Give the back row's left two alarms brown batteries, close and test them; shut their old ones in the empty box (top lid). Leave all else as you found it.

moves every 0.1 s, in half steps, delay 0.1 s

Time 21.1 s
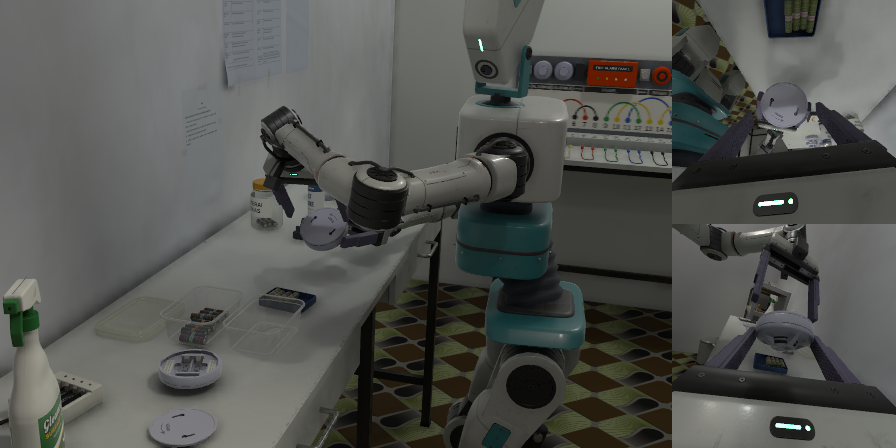C517 R496626650441485420422483561102e586637759 L494616646526579555407505536116e517578547

L509534523500500502500
L508522517500500502460
L505512509500500500460
L502504502500500500460
hold
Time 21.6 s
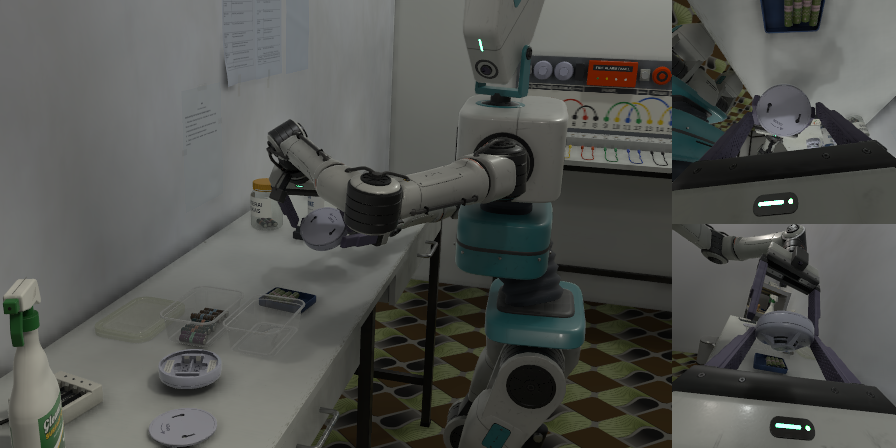C517 R496626651441485420422483561102e586637759 L496622650526580555407505536116e516581549

L498498500500500500460
L498500500500500500490
L500500500500498500490
L500500500500498500490
L500498500500500500500
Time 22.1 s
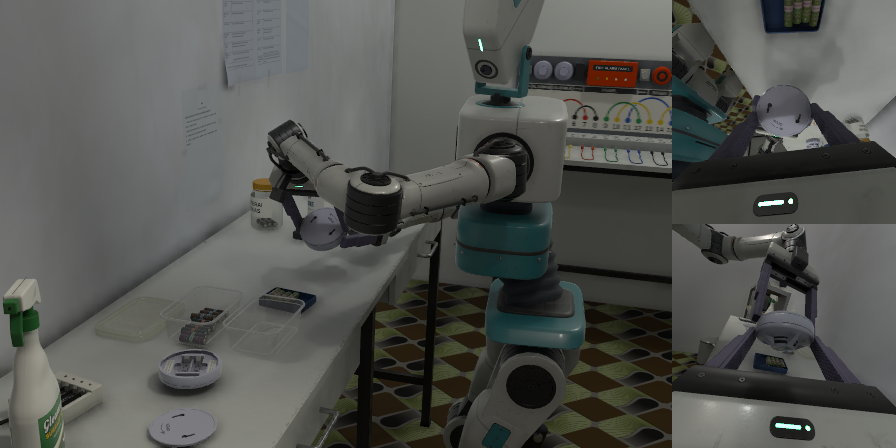C517 R496626650441485420422483560102e586637759 L496622650525580555407505536098e516581549

hold
hold
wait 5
L500500500495484489500
L500500500489466477500
L498500500482446464500e500484496
